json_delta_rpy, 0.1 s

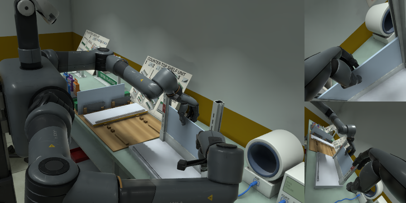R 416 -432 289, 28 41 -87, 48 73 50, 50, tips 17 13 124, 27 80 125, 6 80 125, -16 80 121. L 608 -113 206, 4 -1 -100, -100 5 -4, 20, tips 17 -28 124, 25 -66 125, 6 -65 125, -14 -65 121. Base. Camera -79 -957 764, 47 78 -41, 87 -50 5

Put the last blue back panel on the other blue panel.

{"left": {"position": {"x": -0.5, "y": -0.1, "z": 4.9}}}
